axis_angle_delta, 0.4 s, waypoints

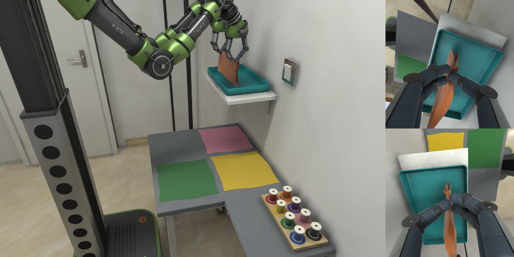R 660 -15 487, 0 0 -100, -100 0 0, 0, tips 0 -6 142, 12 8 144, -12 9 145. L 658 186 479, 1 0 -100, 97 23 1, 0, tips 0 6 142, 12 -8 145, -12 -9 145. Base. Camera 263 -1042 777, 17 85 -50, 98 -21 -3

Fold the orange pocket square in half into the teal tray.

right position: -3.9 0.0 3.3; rotation: -0.17 0.98 -0.08 0.3; thumb: 0.0 1.4 -0.7; index: 0.0 -1.0 -0.4; middle: 0.0 -1.2 -0.5
left position: -4.0 0.2 3.2; rotation: -0.10 0.48 0.87 1.1; thumb: 0.0 -1.4 -0.7; index: 0.0 1.1 -0.5; middle: 0.0 1.2 -0.6
base: 0.0 0.0 0.0
